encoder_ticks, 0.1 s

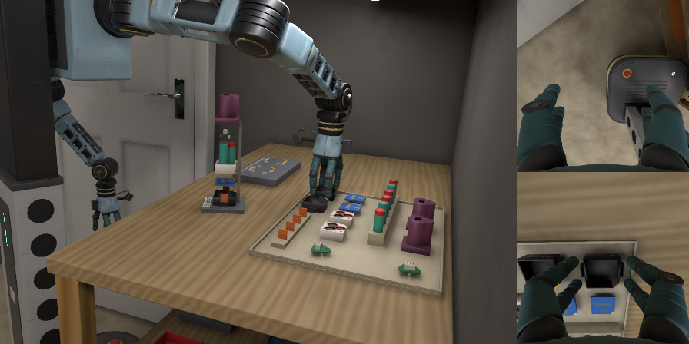R joints 81 71 -109 85 90 -62 -13, 453 -445 891, 0 0 -100, 89 47 0, 64, tips 19 -40 131, 19 40 131, -19 40 131, -19 -39 131. L joints -9 38 -56 78 -161 43 -41, 182 249 588, 0 0 -100, 0 -100 0, 112, tips 19 66 131, 19 -66 131, -19 -66 131, -19 66 131. Torso joints 791. Base. Camera -372 -1151 1224, 63 73 -27, 77 -64 5
2975,2852,804,3013,3068,1338,1899,64,19,-40,131,19,40,131,-19,40,131,-19,-39,131,1949,2476,1416,2938,212,2537,1580,112,19,66,131,19,-66,131,-19,-66,131,-19,66,131,791,0,0,2048

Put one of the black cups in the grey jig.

2970,2849,804,3010,3068,1344,1900,56,19,-36,131,19,34,131,-19,34,131,-19,-33,131,1949,2476,1416,2938,212,2537,1580,112,19,66,131,19,-66,131,-19,-66,131,-19,66,131,791,0,0,2048
